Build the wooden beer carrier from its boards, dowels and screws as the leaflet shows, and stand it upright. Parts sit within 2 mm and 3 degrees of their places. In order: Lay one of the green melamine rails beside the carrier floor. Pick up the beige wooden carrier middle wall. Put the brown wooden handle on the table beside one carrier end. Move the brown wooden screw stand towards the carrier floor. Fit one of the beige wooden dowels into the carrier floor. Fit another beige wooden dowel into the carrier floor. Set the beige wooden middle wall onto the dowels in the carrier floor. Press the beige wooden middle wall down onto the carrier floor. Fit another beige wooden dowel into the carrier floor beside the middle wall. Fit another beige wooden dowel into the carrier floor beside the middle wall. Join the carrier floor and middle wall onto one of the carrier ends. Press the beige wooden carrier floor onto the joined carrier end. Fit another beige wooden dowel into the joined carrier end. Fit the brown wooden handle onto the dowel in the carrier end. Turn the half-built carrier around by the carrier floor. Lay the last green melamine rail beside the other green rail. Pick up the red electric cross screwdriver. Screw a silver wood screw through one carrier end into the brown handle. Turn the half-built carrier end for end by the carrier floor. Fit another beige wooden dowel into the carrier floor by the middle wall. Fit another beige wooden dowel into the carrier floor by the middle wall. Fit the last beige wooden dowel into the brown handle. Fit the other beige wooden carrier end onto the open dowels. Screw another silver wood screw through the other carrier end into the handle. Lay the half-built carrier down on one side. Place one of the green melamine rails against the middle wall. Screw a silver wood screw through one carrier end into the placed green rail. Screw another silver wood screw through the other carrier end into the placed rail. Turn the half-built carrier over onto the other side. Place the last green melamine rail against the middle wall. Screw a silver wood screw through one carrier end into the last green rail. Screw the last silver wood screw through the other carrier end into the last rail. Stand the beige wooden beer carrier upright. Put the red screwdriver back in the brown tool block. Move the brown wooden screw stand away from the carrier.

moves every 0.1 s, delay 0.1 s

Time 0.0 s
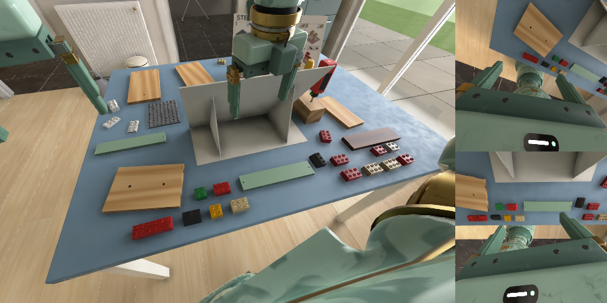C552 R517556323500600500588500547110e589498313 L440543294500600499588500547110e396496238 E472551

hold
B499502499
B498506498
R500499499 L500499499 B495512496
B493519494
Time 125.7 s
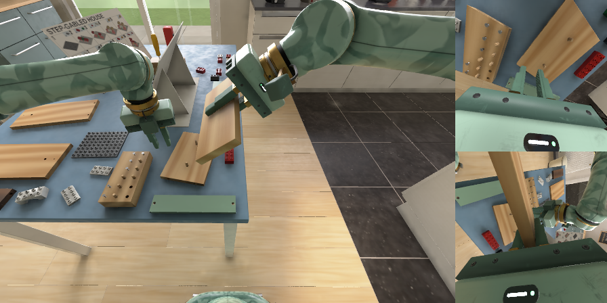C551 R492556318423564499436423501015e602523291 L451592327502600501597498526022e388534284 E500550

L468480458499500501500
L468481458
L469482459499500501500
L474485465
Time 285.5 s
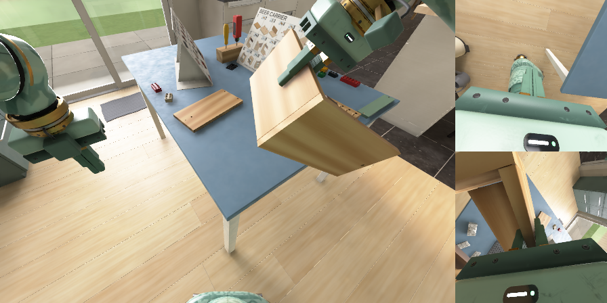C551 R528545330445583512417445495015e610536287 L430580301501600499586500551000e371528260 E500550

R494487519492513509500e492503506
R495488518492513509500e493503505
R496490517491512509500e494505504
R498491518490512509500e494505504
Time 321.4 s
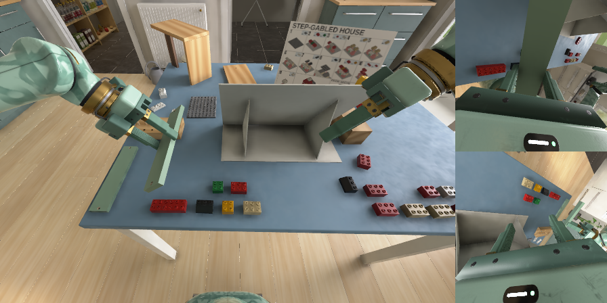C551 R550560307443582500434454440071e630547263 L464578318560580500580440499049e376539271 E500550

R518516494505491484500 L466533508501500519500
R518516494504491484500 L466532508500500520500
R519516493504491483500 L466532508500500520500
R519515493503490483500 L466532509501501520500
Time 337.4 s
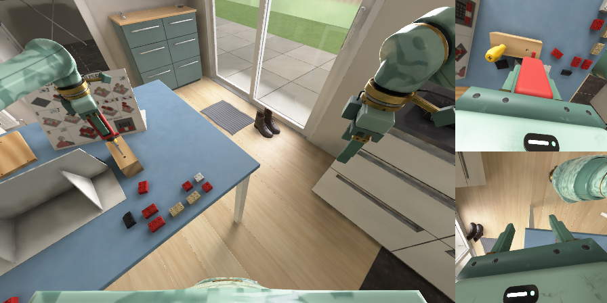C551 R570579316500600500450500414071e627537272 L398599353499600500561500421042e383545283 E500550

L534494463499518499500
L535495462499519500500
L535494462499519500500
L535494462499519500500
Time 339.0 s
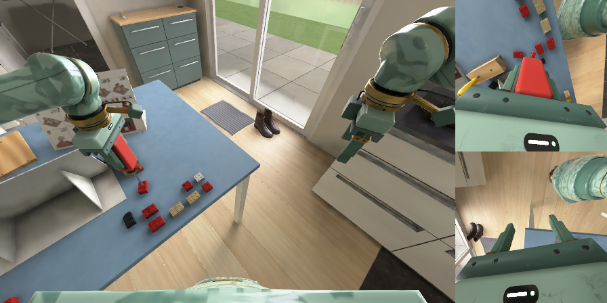C551 R570579316500600500450500414071e626537272 L431593317499600499504499400042e375543273 E500550

B494508505
B492510506
B490513508
B488516509
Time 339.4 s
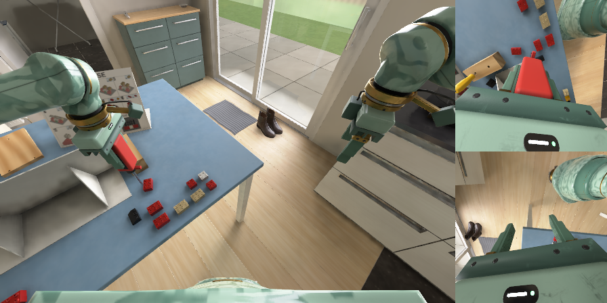C551 R570579316500600500450500414071e626537272 L431593317499600499504499400042e375543273 E500550

B487518510
B485520511
B483522513
B481524514
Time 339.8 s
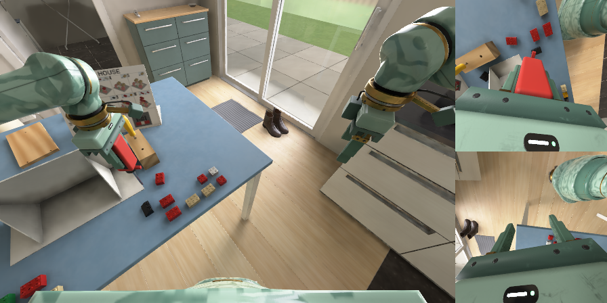C551 R570579316500600500450500414071e627537272 L431593317499600499504499400042e375543273 E500550

B480526515
B479528516
B477530517
B475532519
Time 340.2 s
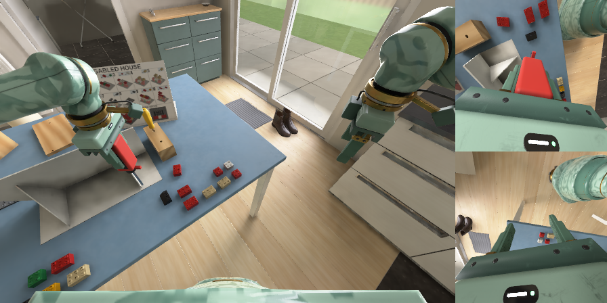C551 R570579316500600500450500414071e624537272 L431593317499600499504499400042e373543271 E500550

B474534520
B473535520
B472536521
B471538522
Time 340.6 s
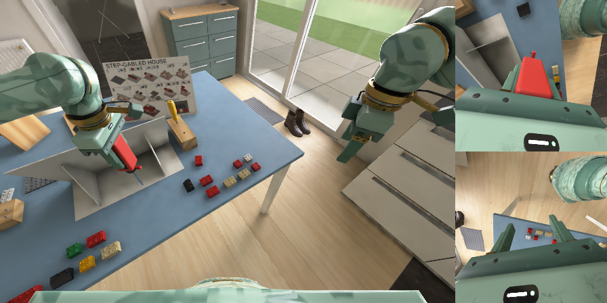C551 R570579316500600500450500414071e624537272 L431593317499600499504499400042e373543271 E500550

B470540523
B469541523
B468541524
B467542525
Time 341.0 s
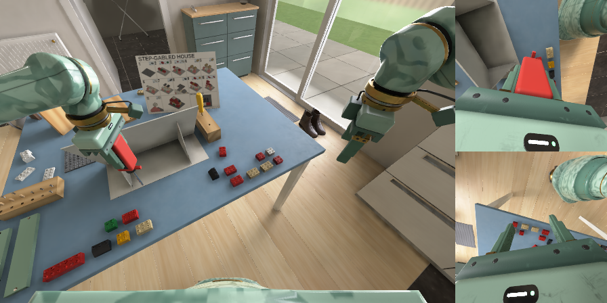C551 R570579316501600500450500414071e624537272 L431593317499600499504499400042e373543270 E500550

B466543525
B466544525
B466544526
B465545526
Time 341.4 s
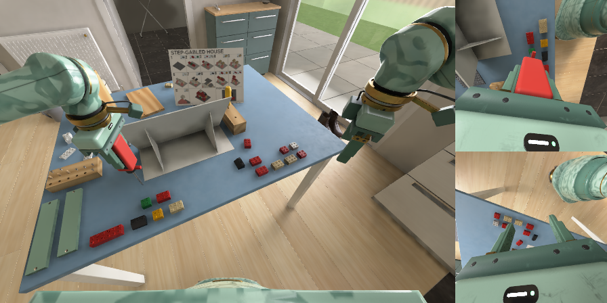C551 R570579316500600500450500414071e624537272 L431593317499600499504499400042e373543270 E500550

B465545526
B465545526
B465545527
B465545527
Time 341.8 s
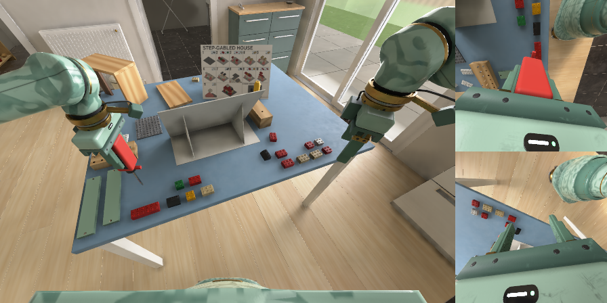C551 R570579316501600500450500414071e627537272 L431593317499600499504499400042e376543273 E500550

B465545526
B465544525
B466544525
B467543525
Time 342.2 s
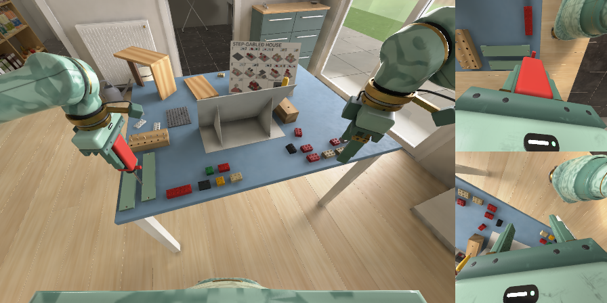C551 R570579316501600500450500414071e624537272 L431593317499600499504499400042e373543270 E500550

B467543525
B468542525
B469540524
B469539523
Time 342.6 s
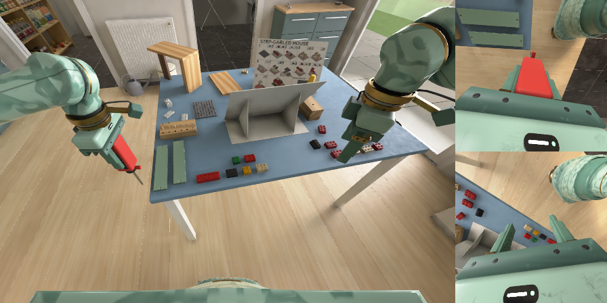C551 R570579316501600500450500414071e627537272 L431593317499600499504499400042e376543273 E500550

B470538522
B472537521
B473536520
B474534520
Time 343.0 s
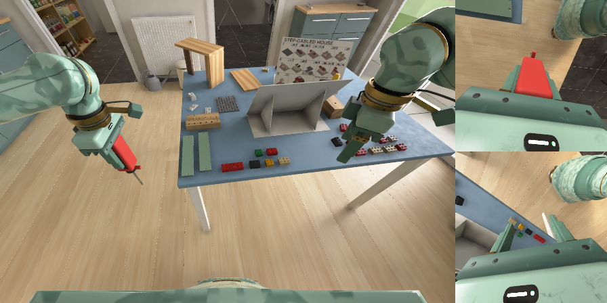C551 R570579316501600500450500414071e627537272 L431593317499600499504499400042e376543273 E500550

B475532519
B477530517
B478529516
B479527516
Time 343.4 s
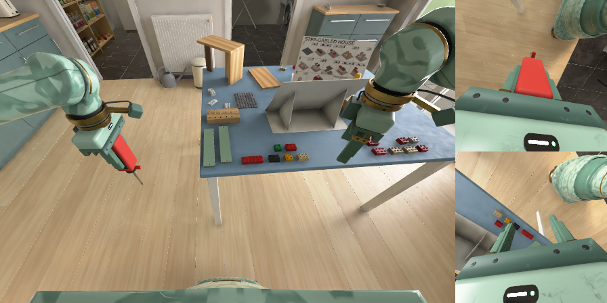C551 R570579316501600500450500414071e625537272 L431593317499600499504499400042e374543271 E500550

B481525515
B483523513
B485520511
B486518510
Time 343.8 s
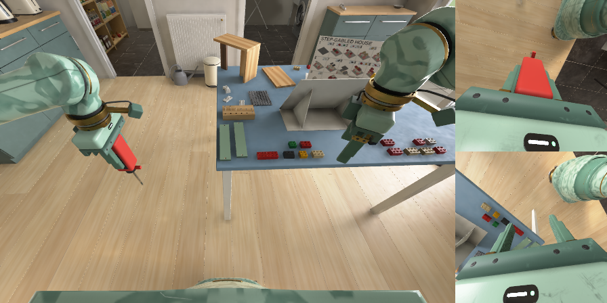C551 R570579316501600500450500414071e627537272 L431593317499600499504499400042e376543273 E500550

B488516509
B490514508
B492511507
B493508505
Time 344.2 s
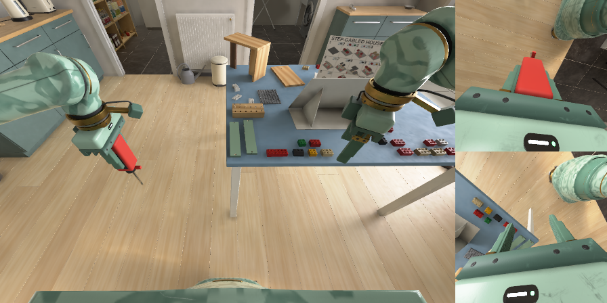C551 R570579316501600500450500414071e626537272 L431593317499600499504499400042e375543273 E500550

B495506503
B497504502
hold
B500502498
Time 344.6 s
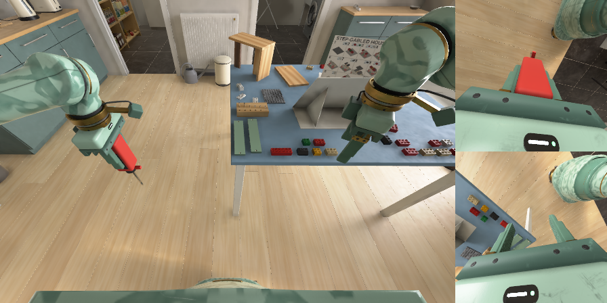C551 R570579316501600500450500414071e627537272 L431593317499600499504499400042e375543273 E500550

B500505495
B500509491
B500513487
L499499499 B501517484
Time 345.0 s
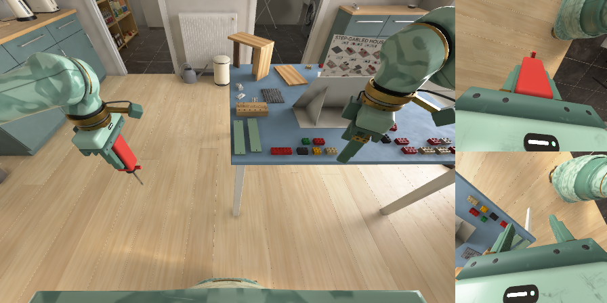C551 R570579316500600500450500414071e626537272 L431593317499600499504499400042e375543274 E500550

B501521480
B500524477
B500528473
B501531470
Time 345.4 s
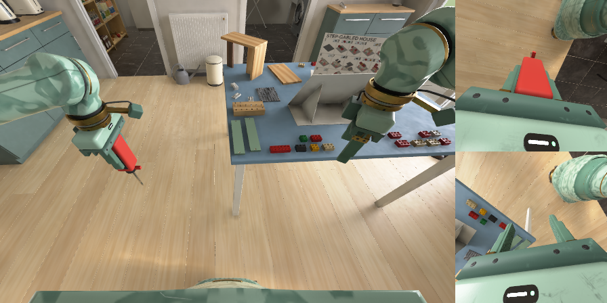C551 R570579316500600500450500414071e625537271 L431593317499600499504499400042e374543274 E500550

B501534467
B501537464
B502541460
B502544457
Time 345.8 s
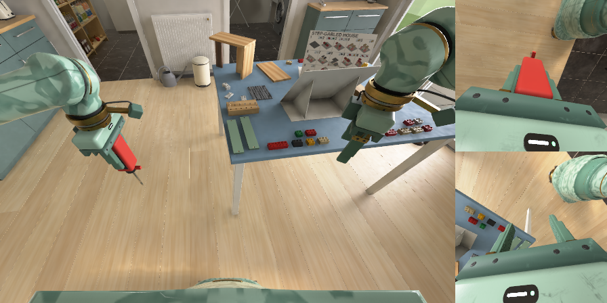C551 R570579316500600500450500414071e625537270 L431593317499600499504499400042e374543275 E500550

B502546455
B502550452
B502552450
B502554448
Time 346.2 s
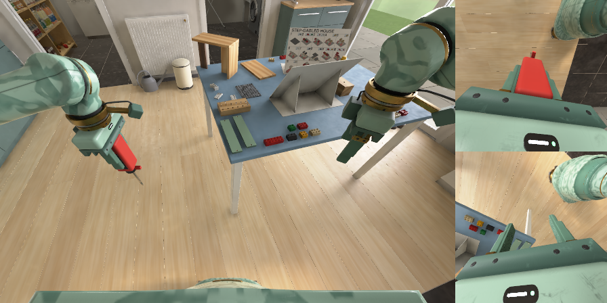C551 R570579316500600500450500414071e626537272 L431593317499600499504499400042e375543273 E500550

B503555446
B503557444
B503560442
B503561441
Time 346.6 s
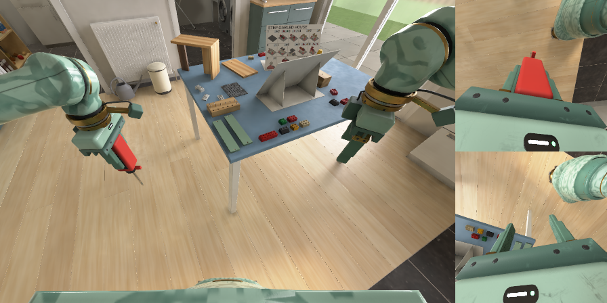C551 R570579316500600500450500414071e626537272 L431593317499600499504499400042e375543273 E500550

B503562441
B504563439
B504564438
B504564438
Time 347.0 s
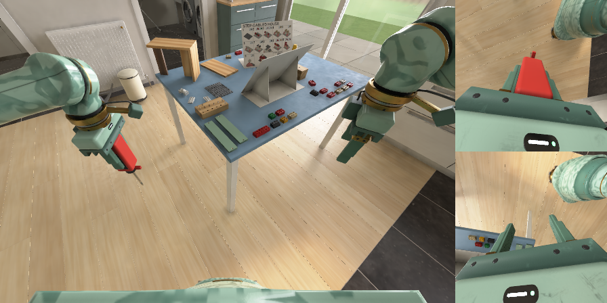C551 R570579316500600500450500414071e626537272 L431593317499600499504499400042e375543274 E500550

B503565437
B504565436
B504565437
B504564438
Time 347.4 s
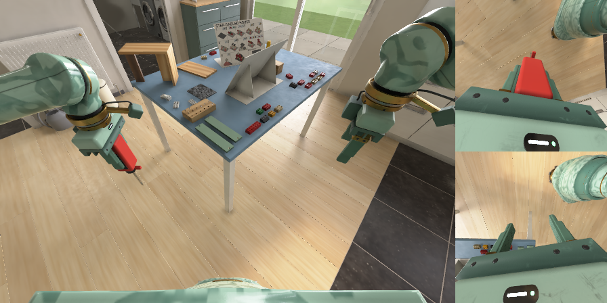C551 R570579316500600500450500414071e627537273 L431593317499600499504499400042e375543274 E500550

B503564437
B503564438
B503563440
B504562441
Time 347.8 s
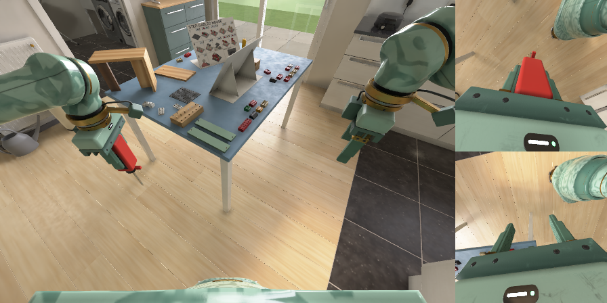C551 R570579316500600500450500414071e624537270 L431593317499600499504499400042e373543276 E500550

B503559442
B503558444
B503556445
B503554447
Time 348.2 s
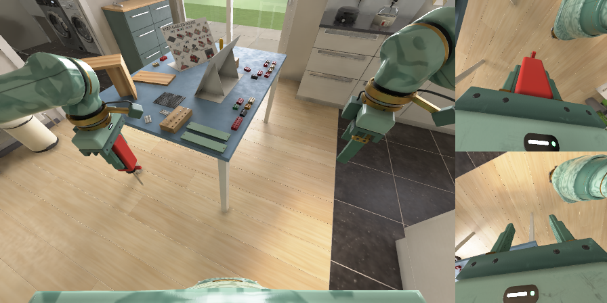C551 R570579316500600500450500414071e626537272 L431593317499600499504499400042e375543273 E500550

B502552450
B502550452
B502547454
B502544457
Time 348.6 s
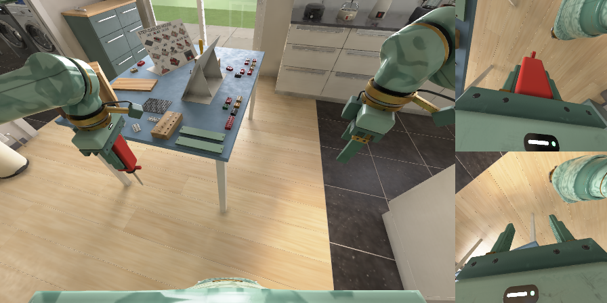C551 R570579316500600500450500414071e625537270 L431593317499600499504499400042e374543275 E500550

B501542460
B501539463
B501535466
B501532469
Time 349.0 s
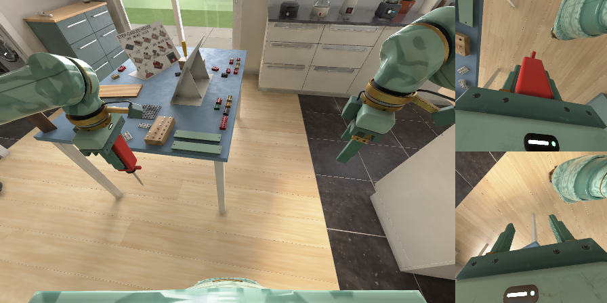C551 R570579316501600500450500414071e626537271 L431593317499600499504499400042e375543275 E500550

B501529472
B501525475
B501521479
B500518483
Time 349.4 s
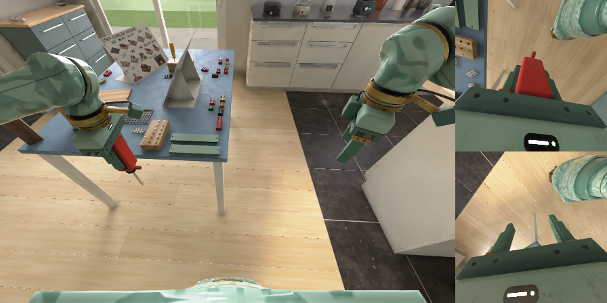C551 R570579316501600500450500414071e627537272 L431593317499600499504499400042e376543273 E500550

B500515486
B500511490
B500507493
hold
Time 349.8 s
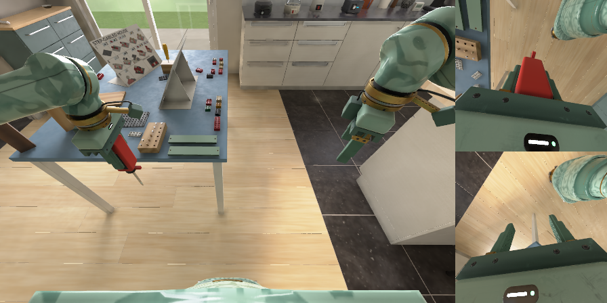C551 R570579316501600500450500414071e627537272 L431593317499600499504499400042e376543273 E500550

B501502500
B503505502
B505509503
B507513504
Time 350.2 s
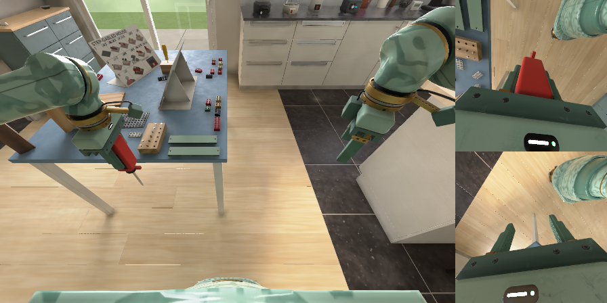C551 R570579316500600500450500414071e625537273 L431593317498600499504499400042e374543274 E500550

B509517505
B511521507
B513524508
B515528509
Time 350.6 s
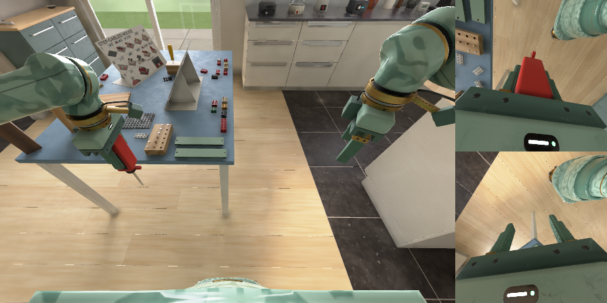C551 R570579316500600500450500414071e626537272 L431593317499600499504499400042e375543273 E500550

B518532510
B519535511
B521539511
B522541512
